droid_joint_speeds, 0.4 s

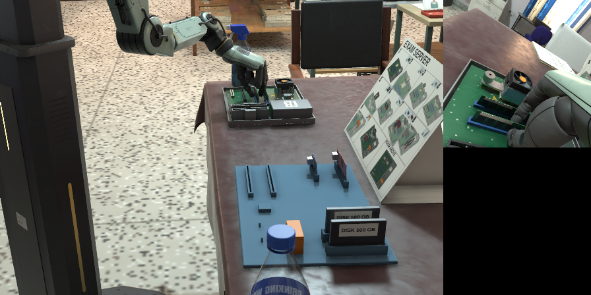R joints -19 17 71 -44 -77 83, 658 47 809, 12 -9 -99, 53 -84 14, 0, tips 18 45 147, 22 71 150, 8 54 76, -14 52 67. Torso joints 730. Base. Camera -669 -1157 1398, 64 66 -40, 71 -70 -2

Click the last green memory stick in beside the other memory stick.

[-0.01, -0.01, 0.05, 0.01, -0.04, -0.03, 0.98, 0.002, -0.007, 0.004, 0.000, 0.000, 0.000, 0.000, -0.001, 0.026, 0.000, -0.007, 0.028, 0.000, 0.000, 0.000, 0.000]
